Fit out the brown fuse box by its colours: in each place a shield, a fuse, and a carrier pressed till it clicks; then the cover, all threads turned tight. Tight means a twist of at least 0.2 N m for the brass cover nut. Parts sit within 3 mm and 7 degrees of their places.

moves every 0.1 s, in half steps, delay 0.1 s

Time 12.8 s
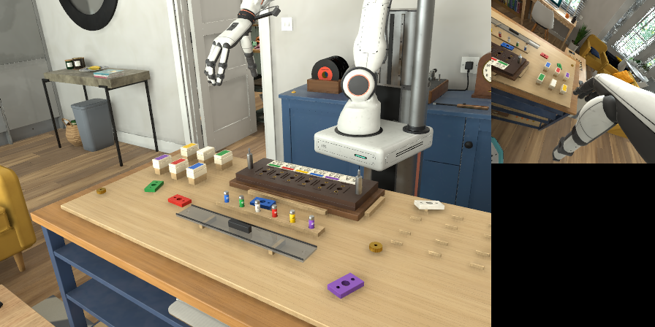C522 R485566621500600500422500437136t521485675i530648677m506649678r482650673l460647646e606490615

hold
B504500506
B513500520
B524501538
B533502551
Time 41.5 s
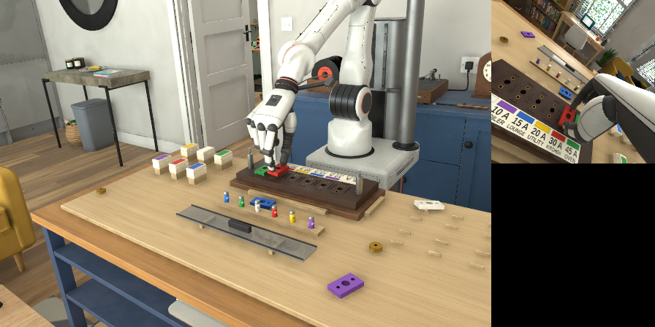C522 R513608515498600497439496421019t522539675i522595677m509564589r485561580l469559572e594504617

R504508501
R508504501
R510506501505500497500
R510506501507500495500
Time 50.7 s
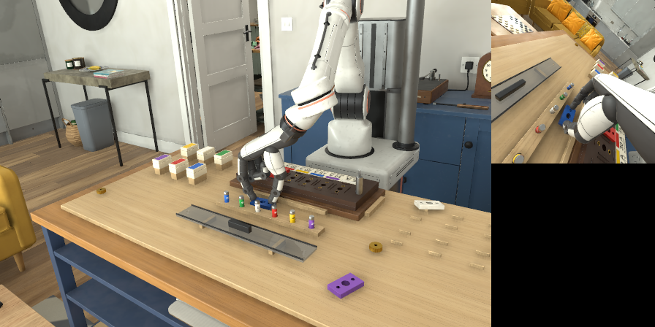C522 R501619490500600500414500551019t522539675i523595677m509564590r486560581l469559573e566511565

R499488504t501518495r500501498l500501499
R499474504
R504456503500498500500
R508444503500492500500
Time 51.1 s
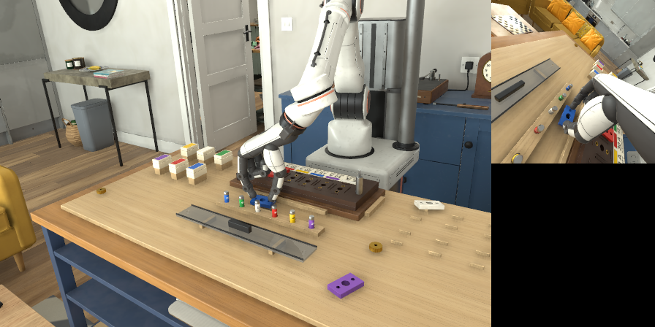C522 R501615491500600500414500551019t522539675i523595677m509564590r486561579l469560572e567510567

R515448508500482500500
R521460511500472500500
R525472510500466502500
R527480510500466502500
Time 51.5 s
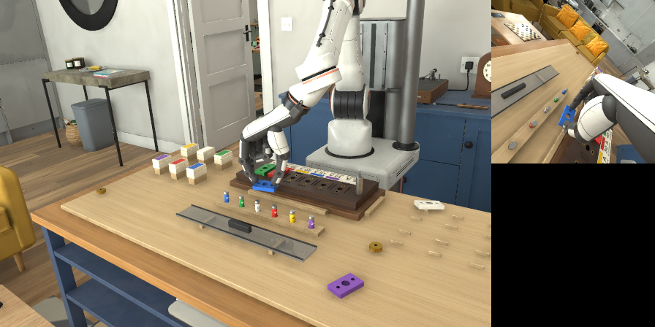C522 R505606492500600500407500536019t522539675i523595677m509564590r486561579l468560572e572505577

R527486512498466500500
R524492514498466500500
R525494512500464500500
R527496510500464500500
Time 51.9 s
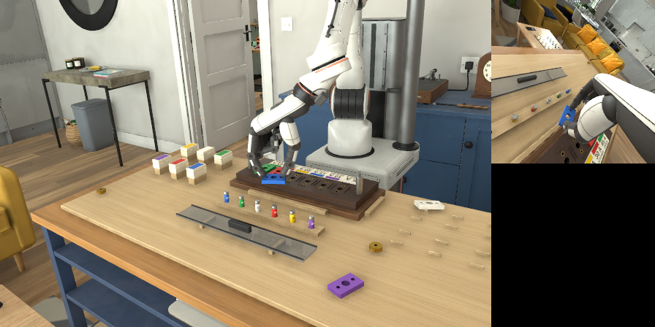C522 R510603494499600500401499510019t522539675i523595677m509564590r486561579l468560572e576502589

R525498512498466500500
R525498512498466502500
R525498512500464502500
R527498512500464500500
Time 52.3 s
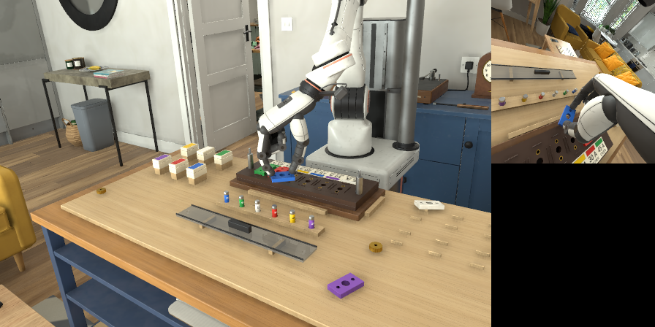C522 R516603496498600499401498483019t522539675i523595677m509564590r486561579l468560572e580501599

R525500512498466500500
R525500512498466500500
R525500512500466500500
R525502512500466500500
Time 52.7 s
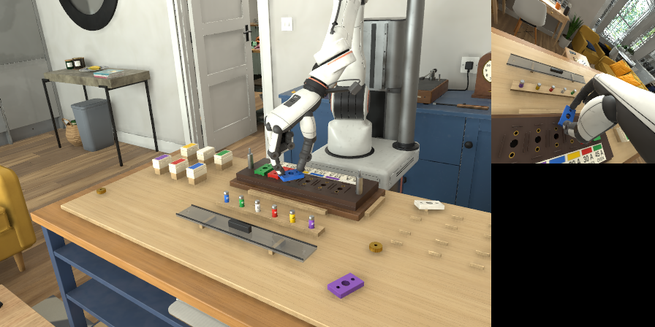C522 R522603498497600499411497454019t522539675i523595677m509564590r486561579l468560572e583502609

R525504512498464500500
R527504512498464498500
R525504512500466498500
R523506509500470500500
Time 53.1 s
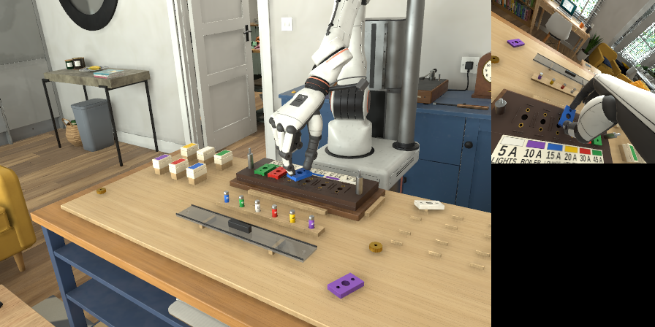C522 R528604500498600498424497435019t522539675i523595677m509564590r486561579l468560572e587503616

R519506507498474500500
R511502506498482500500
R505500505500490498500
hold
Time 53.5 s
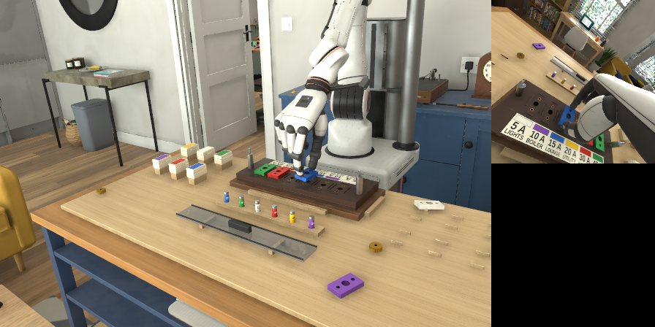C522 R531605501497600497437496423019t522539675i523595677m509564590r486561579l468560572e589503619

R500500500
hold
hold
hold
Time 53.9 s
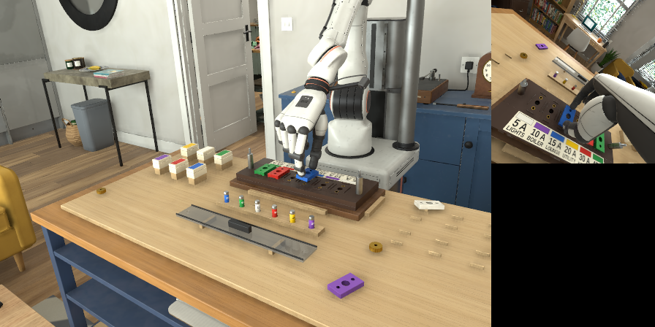C522 R531605501498600498437497422019t522539675i523595677m509564590r486561579l468560572e588503619

hold
R500500500
R500502500
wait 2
R500498502
R500500502
R500506502500498500500
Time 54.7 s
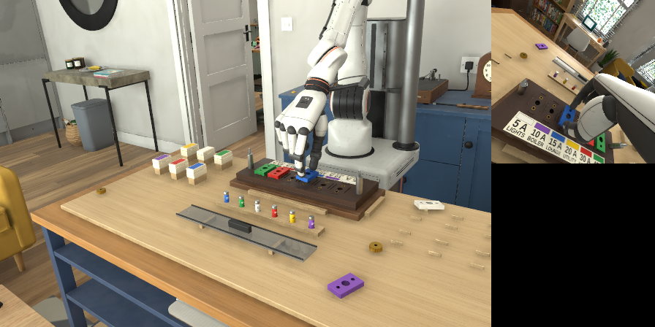C522 R531606501498600497437497422019t522539675i523595677m509564590r486561579l468560572e588503619

R500514502500496500500
R500516502
R500514502
R502508502
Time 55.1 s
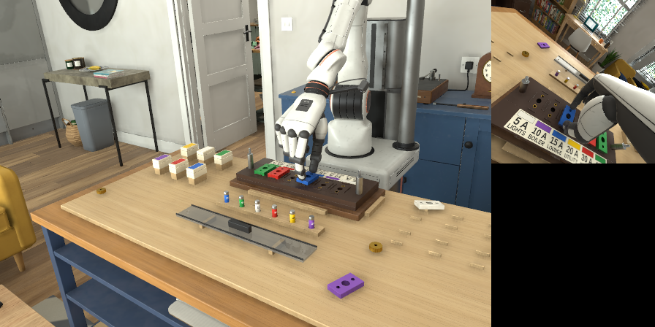C522 R531609501498600498439497421019t522539675i523595677m509564590r486561579l468560572e588503618

R506504503
R510504501502500498500
R510504501505500495500
R508504501
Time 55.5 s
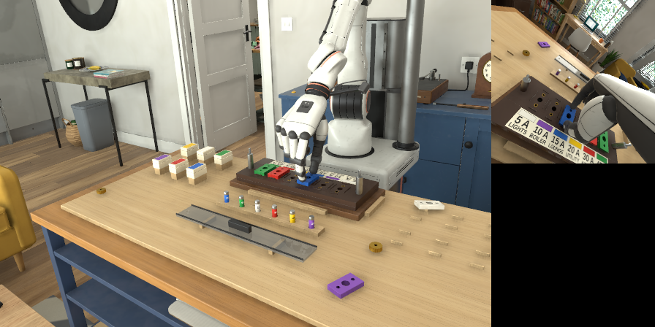C522 R532609501499600498439498421018t520541675i522597677m509564590r486561579l468560572e588503617

hold
hold
R504502501t503513497i502484496m500500501r500500501l501499501
R502502500t503501500i501494499m500498506r500497504l500500503
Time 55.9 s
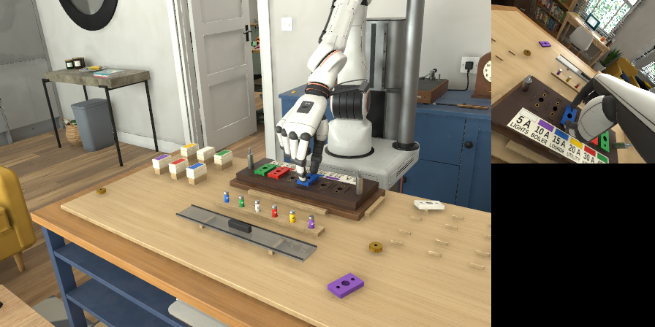C522 R532609501499600499439499421018t520541675i522597677m509564590r486561579l469560572e588503617

R502500500t502488501i500507500m500498512r500499507l502495507
R502498500t501484502i499511501m499501510r500498508l501496510
R502494500t500485501i499513501m499500509
R500488502i499506501r500500503l500500505
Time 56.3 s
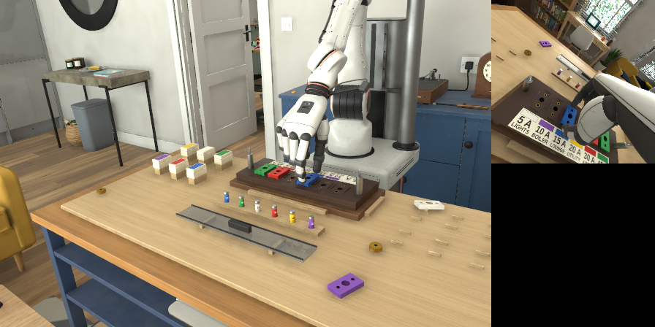C522 R533608501500600500439500421039t521525677i521609678m508562604r486558589l469555583e588503617

R500480502t500498500i500501500m500499502r500500503
R500474502m500500501r500500503
R500468500r500500503
R500466500r500499502l501500500
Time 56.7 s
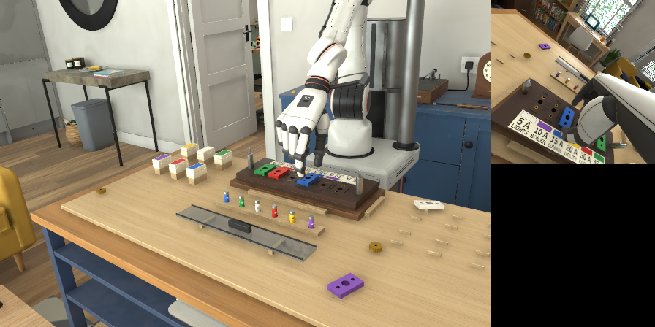C522 R533603501500600499439500421040t521524677i521609678m509562605r486558592l469555584e589503619

R498478500
R498492502r500499501
R500500502
hold
